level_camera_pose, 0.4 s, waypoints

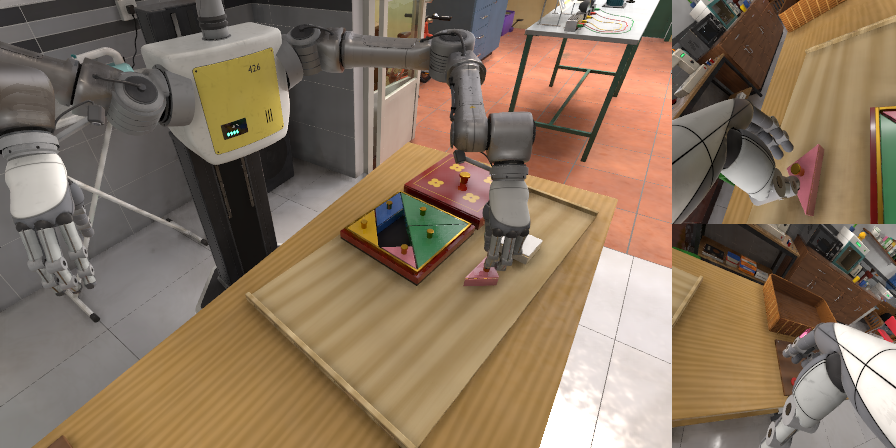R -387 367 409, 0 100 0, 36 0 -93, 104, tips 9 -10 133, 25 112 135, 6 113 135, -11 113 131. L 280 532 544, 0 100 0, 9 0 100, 31, tips 15 -27 134, 26 -74 135, 7 -74 135, -11 -44 71. Camera 609, -3 63 78, 100 5 0
R403592352500600500536500407104t500500500i500500500m500500500r500500500 L570633386500600500509500600031t500500500i500500500m500500500r500500500

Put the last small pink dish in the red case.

L570639386500600500509500600021t501496500i500506500m500506500
